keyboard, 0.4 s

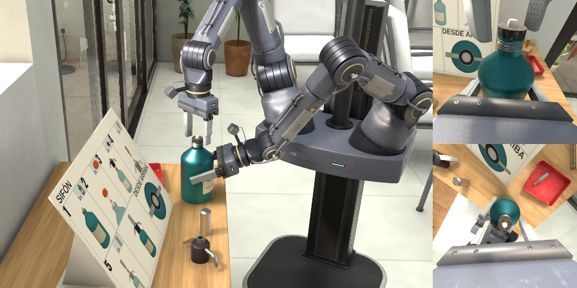R -34 582 1272, 0 100 0, -70 0 72, 62. L -40 690 1272, -93 37 -3, -4 0 100, 89. Base. Camera 773, 1 43 90, 100 -3 0

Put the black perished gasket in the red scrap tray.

R> x40 L> x11
